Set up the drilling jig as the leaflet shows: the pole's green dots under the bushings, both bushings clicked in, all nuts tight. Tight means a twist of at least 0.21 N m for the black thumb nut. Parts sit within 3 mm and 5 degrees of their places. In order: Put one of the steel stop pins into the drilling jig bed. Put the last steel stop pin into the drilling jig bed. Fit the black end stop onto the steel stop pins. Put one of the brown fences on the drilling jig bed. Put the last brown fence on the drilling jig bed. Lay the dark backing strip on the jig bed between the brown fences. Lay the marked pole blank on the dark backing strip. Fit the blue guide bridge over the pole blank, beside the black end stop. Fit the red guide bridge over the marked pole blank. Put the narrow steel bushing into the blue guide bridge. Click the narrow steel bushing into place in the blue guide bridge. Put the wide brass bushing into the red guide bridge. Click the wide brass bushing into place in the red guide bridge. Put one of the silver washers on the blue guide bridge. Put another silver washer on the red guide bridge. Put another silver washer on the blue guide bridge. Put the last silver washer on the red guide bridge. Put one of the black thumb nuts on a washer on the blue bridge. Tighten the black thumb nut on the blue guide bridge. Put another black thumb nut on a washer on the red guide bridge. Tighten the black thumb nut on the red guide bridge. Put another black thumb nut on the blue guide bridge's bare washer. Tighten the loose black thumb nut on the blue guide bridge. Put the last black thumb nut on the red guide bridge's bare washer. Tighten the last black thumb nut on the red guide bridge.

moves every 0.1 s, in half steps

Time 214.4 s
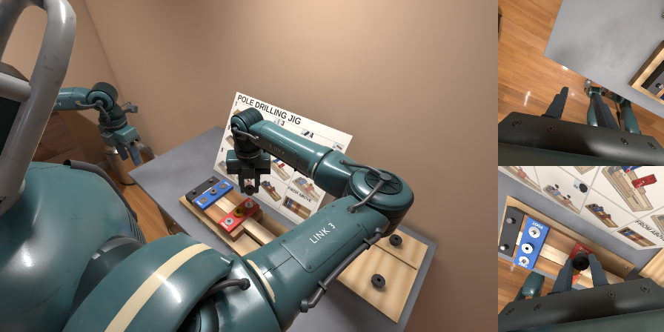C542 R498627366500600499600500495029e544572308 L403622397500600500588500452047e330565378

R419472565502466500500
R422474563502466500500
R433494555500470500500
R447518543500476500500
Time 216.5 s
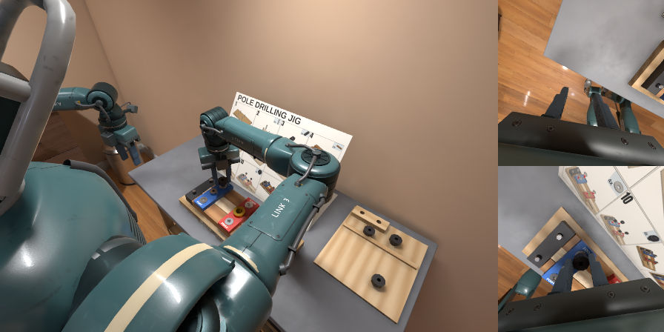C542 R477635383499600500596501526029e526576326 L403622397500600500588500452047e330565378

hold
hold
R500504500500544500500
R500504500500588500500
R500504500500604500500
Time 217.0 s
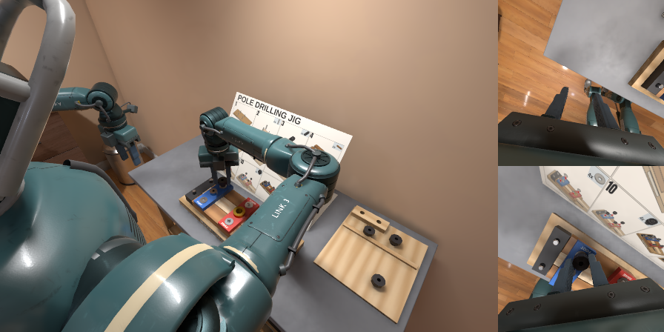C542 R477635383499600500600501494029e525576326 L403622397500600500588500452047e330565378

R500504500500606500500
R500504500500604502500
R500504500500604502500
R500504500498606500500
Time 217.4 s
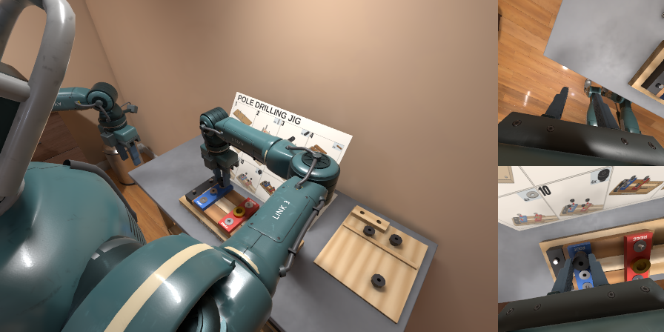C542 R477635383499600500573501432029e526577326 L403622397500600500588500452047e330565378

R500504500498606500500
R500504500500606502500
R500504500500604502500
R500504500498604500500
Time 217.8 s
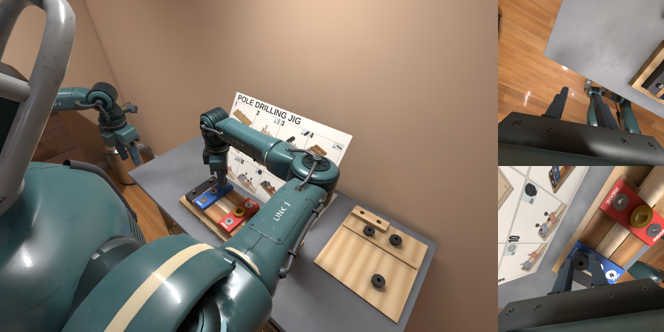C542 R477635383499600500492500400029e526579326 L403622397500600500588500452047e330565378

R500504500498604500500
R500502500500604500500
R500502500500604502500
R500502500498606502500
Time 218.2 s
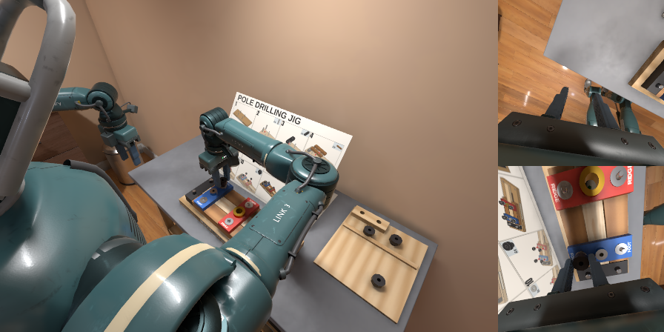C542 R477635383499600500424500436029e525580326 L403622397500600500588500452047e330565378

R500502500498604502500
R500502500498604502500
R500502500498604502500
R500502502500604502500
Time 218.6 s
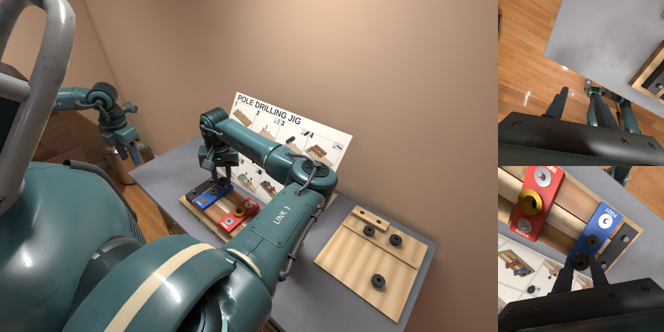C542 R477635383499600500401499510029e525582326 L403622397500600500588500452047e330565378

R500502502500604502500
R500502502500604502500
R500502502500602502500
R500502502500604502500
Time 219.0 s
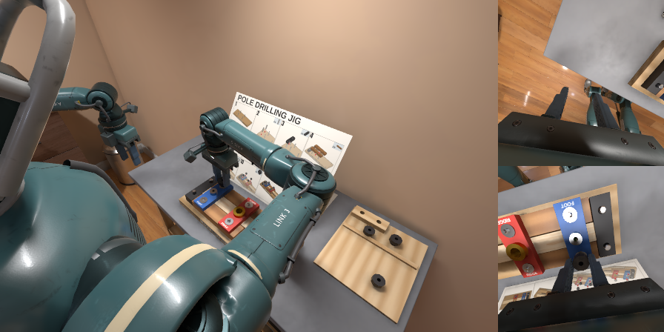C542 R477635383499600500437500578029e525584325 L403622397500600500588500452047e330565378

R500502502500604502500
R500502502500604502500
R500502502500604500500
R500500502500604500500
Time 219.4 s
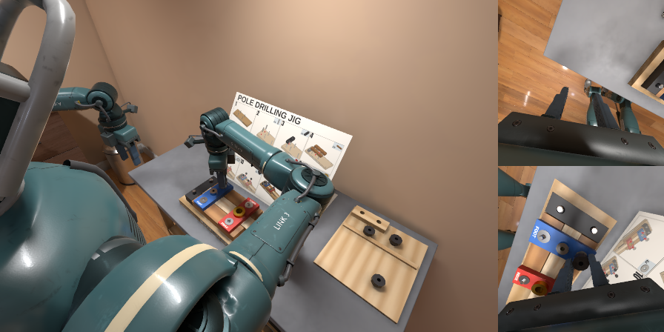C542 R477635383499600500502500600029e524587325 L403622397500600500588500452047e330565378

R500500502500596502500
R500500502500560500500
hold
hold
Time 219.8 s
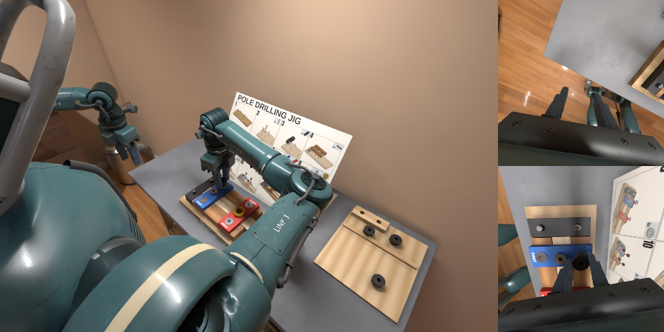C542 R477635383499600500555500584029e524588325 L403622397500600500588500452047e330565378

hold
R500500502500500500510
R500500502500500500506
hold
